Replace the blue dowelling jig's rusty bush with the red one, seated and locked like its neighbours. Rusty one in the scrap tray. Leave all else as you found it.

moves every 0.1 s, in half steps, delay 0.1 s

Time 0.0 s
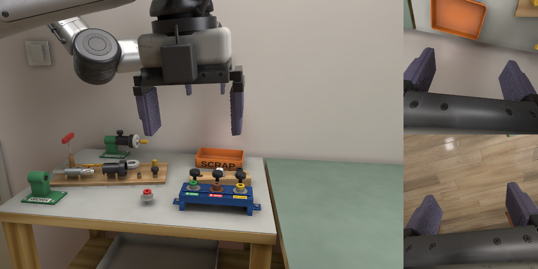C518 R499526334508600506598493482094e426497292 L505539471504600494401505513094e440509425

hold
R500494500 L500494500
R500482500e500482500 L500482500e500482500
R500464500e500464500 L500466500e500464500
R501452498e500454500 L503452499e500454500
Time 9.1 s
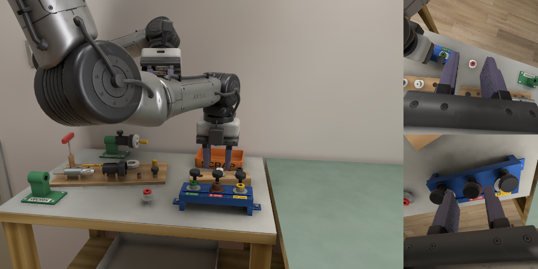C518 R511571409500600500598500482039e466513342 L477527416503567426400500496033e397512465

hold
hold
hold
R503508499
R503516499
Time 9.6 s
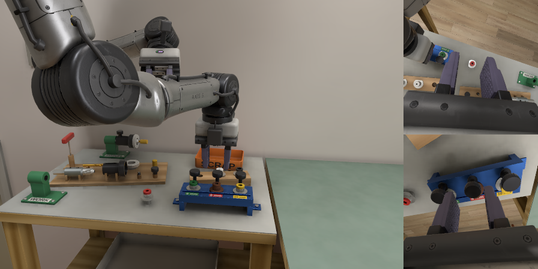C518 R511571409500600500598500482039e465513342 L477527416503567426400500496033e397512465

R504524501
R503530499
R503526499
R500516500
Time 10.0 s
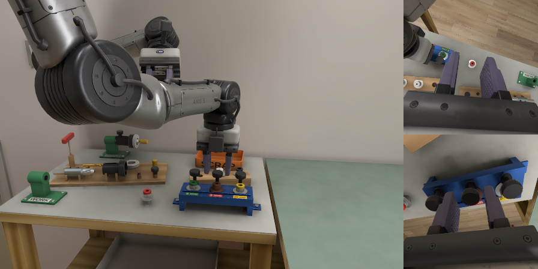C518 R512576408500600500598500482039e466513343 L477527416503567426400500496033e397512465

hold
R500502500
R500502500500500500478
hold
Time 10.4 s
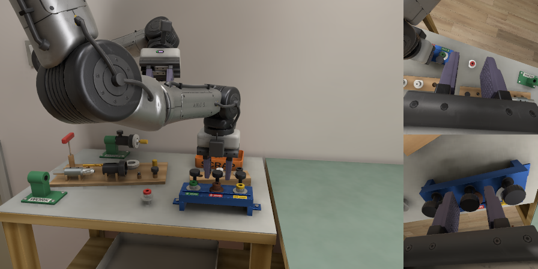C518 R512578408500600500598500482039e466513344 L477527416503567426400500496033e397512465

hold
hold
hold
hold
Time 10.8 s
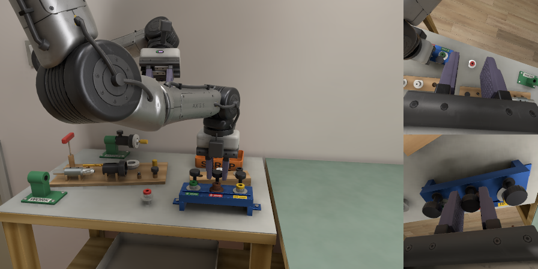C518 R511578408500600500598500482025e466513344 L477527416503567426400500496033e397512465

hold
hold
R503498499500466500490
R503498499500432500500e532492481
R503498499500404500500
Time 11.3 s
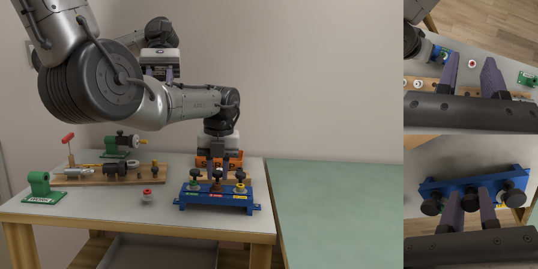C518 R511578408499600500600501505024e468512342 L477527416503567426400500496033e397512465

R503498499500390500500
R503498499500384500500e552480478
R503498499500386500500
R503498499501386498500
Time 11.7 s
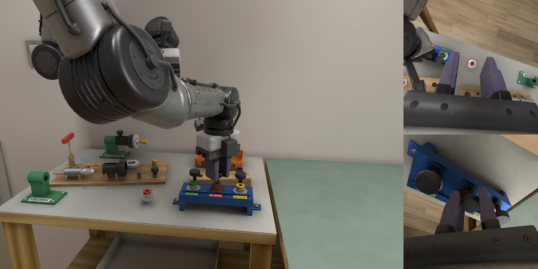C518 R511578408499600500573500568024e476510339 L477527416503567426400500496033e397512465

R503498499501384498500e551474486
R503498499501382498500
R503498499501384498500
R503498499501384498500
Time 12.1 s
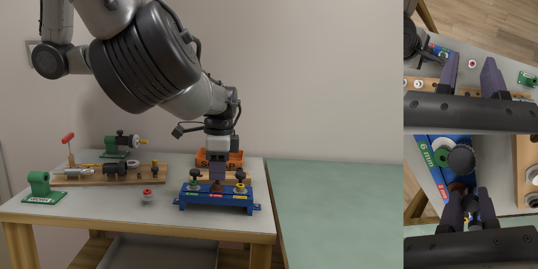C518 R511578408500600500499500600024e486505336 L477527416503567426400500496033e397512465

R503498499500384500500e546470497
R502498501500384500500
R502498501500384500500
R502498501502384501500e540468506
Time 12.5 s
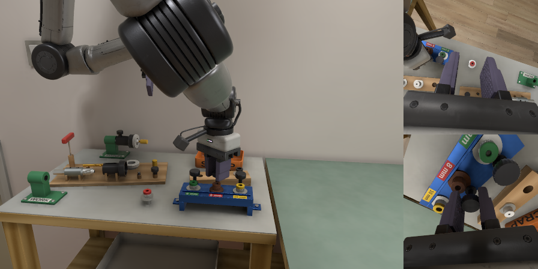C518 R511578408500600499425500566024e494499336 L477527416503567426400500496033e397512465

R502498501502384501500
R502498501502382501500
R502498501500384500500
R502498501500384500500e534466514
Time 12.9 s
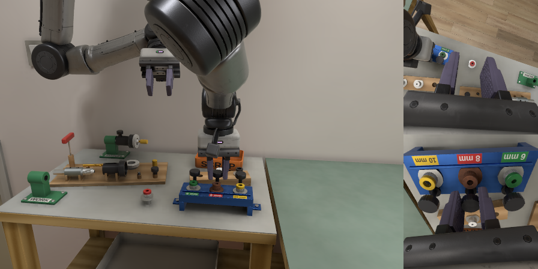C518 R512578408500600500401500488024e502493337 L477527416503567426400500496033e397512465

R502498501500384500500
R502498501500386500500
R502498501500386500500
R502498501500384500500
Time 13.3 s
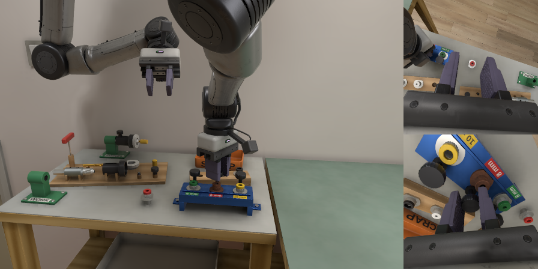C518 R512578408500600500442500419024e508487340 L477527416503567426400500496033e397512465

R502498501500384500500e525466524
R502498501500384500500
R502498501500384500500
R503498499500386500500
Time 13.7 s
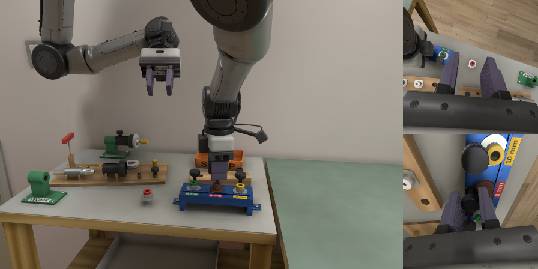C518 R512578408500600500532500405024e513479346 L477527416503567426400500496033e397512465

R503498499500386500500e508486510
R503498499501384498500
R500498500501386498500
R502498501500398500500
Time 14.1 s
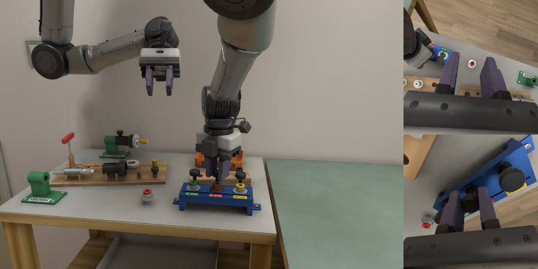C518 R512578408500600500592500460024e515476349 L477527416503567426400500496033e397512465

R503498499500416500510
R503498499500448500508
hold
hold
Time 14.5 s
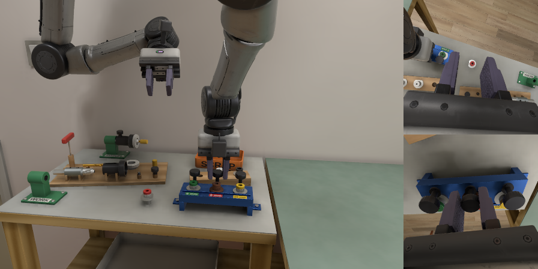C518 R512578408500600500600500500029e516473351 L477527416503567426400500496033e397512465

R497500501500506500500
R497500501500530500500
R498500499500558500500
R501500498500586500500
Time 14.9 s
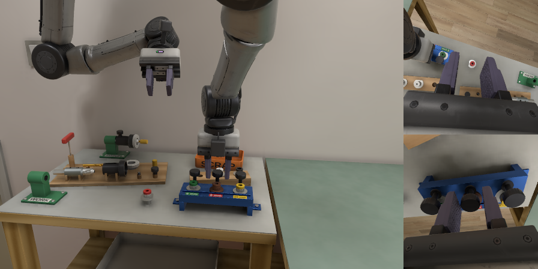C518 R512578408500600500598500479032e516475350 L477527416503567426400500496033e397512465

R500500500500606500500e489522480
R499502502500614500500
R500500500500614500500
R500500500498614499500
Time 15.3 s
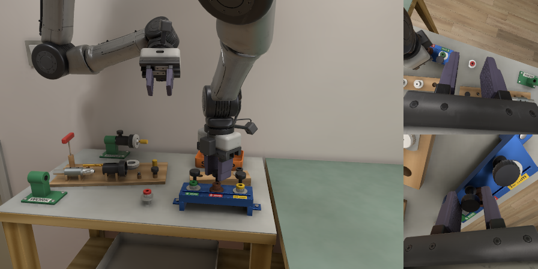C518 R512578408499600500562500422032e514478346 L477527416503567426400500496033e397512465

R500500500498616499500
R500502500500616500500e481526482
R500500500501614498500
R500500500501614498500
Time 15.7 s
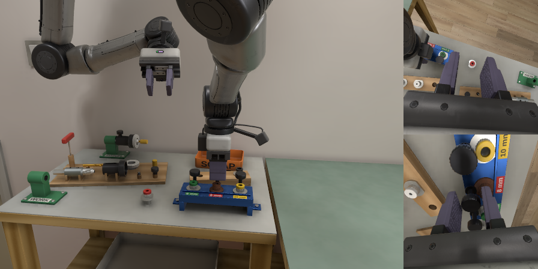C518 R512578408500600500483500401032e510484342 L477527416503567426400500496033e397512465

R499500502500614500500
R498502499500614500500
R501500498500614500500e475526487
R500500500500616500500
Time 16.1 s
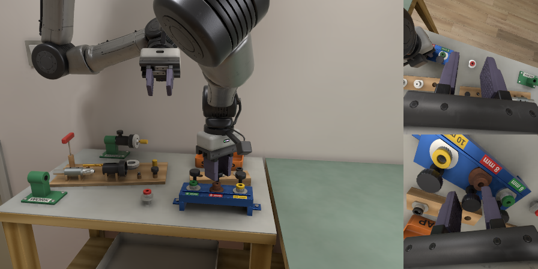C518 R512578408500600500410500455032e503492337 L477527416503567426400500496033e397512465

R502500501500616500500
R497502501500614500500
R498500499500614500500
R500500500500614500500e466526496
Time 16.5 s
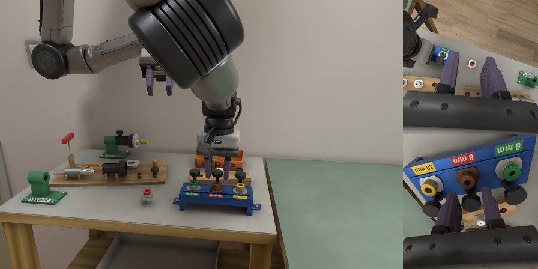C518 R512578408500600500404500527032e497497336 L477527416503567426400500496033e397512465

R502500501500614500500
R502500501498614499500
R499500502500614500500
R497500501500614500500e459526503
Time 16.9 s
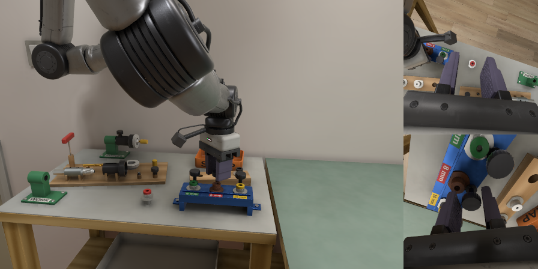C518 R512578409500600500465500594032e487504336 L477527416503567426400500496033e397512465

R500500500500614500500
R502500501500616500500
R500500500500616500500e454522514
R498500499498614499500
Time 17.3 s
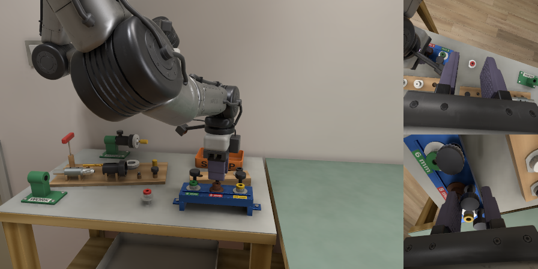C518 R512578408499600500547500588032e477509338 L477527416503567426400500496033e397512465

R500500500498614499500
R499502502500614500500e452516523
R499502502501612498500
R500500500498598499500
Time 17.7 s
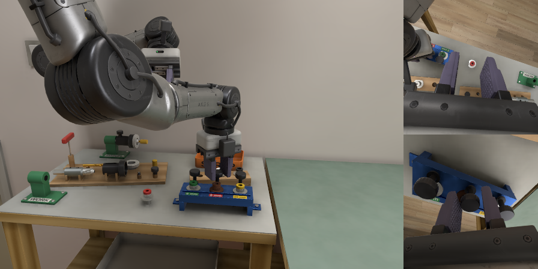C518 R512578409499600500594501535032e470512341 L477527416503567426400500496033e397512465

R498500499498576499500
R500500500500544500500e486504510
hold
hold
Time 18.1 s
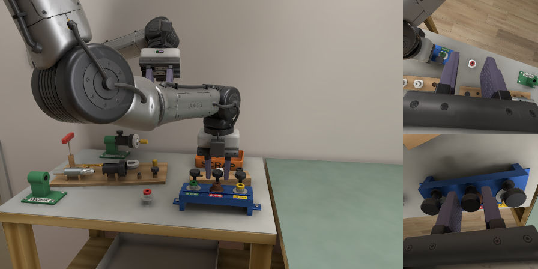C518 R512578408500600500599500489032e463514345 L477527416503567426400500496033e397512465

R499500502500500500485
hold
R500500500
hold
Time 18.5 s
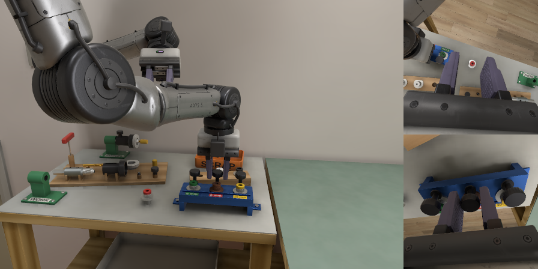C518 R511578408499600500599501489025e463514345 L477527416503567426400500496033e397512465

hold
hold
hold
R503500499500498500490
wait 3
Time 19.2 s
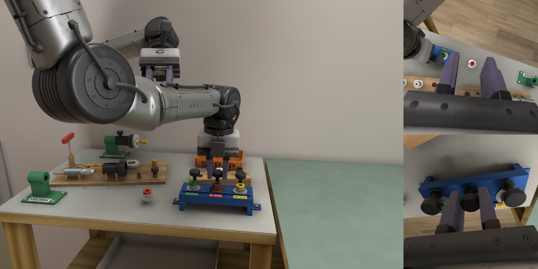C518 R511578408499600500599501490024e463514345 L477527416503567426400500496033e397512465

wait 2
R503498499501476498500
R503498499501448498500
R502498501500418500500
R502498501500398500500e548486473
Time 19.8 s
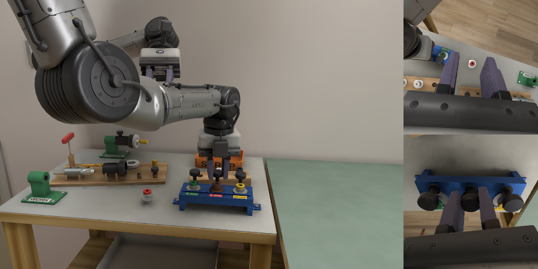C518 R511578408499600500599501515024e465513344 L477527416503567426400500496033e397512465

R502498501501388498500
R502498501501384498500
R502498501501384498500
R502498501501384498500e552476480
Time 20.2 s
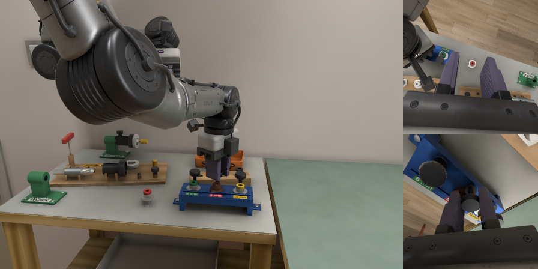C518 R512578408500600500558501582024e475510339 L477527416503567426400500496033e397512465

R502498501501384498500
R502498501500386500500
R502498501500386500500
R502498501503384499500e547472491
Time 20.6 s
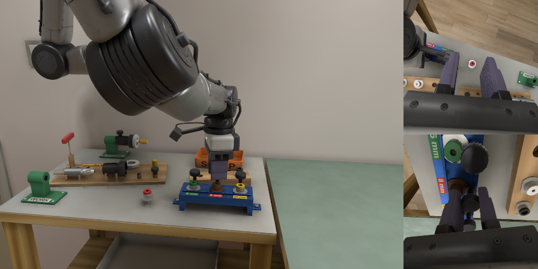C518 R512578408500600499478501598024e485505336 L477527416503567426400500496033e397512465

R502498501500384500500
R502498501502384501500
R502498501502386501500
R503498499502386501500
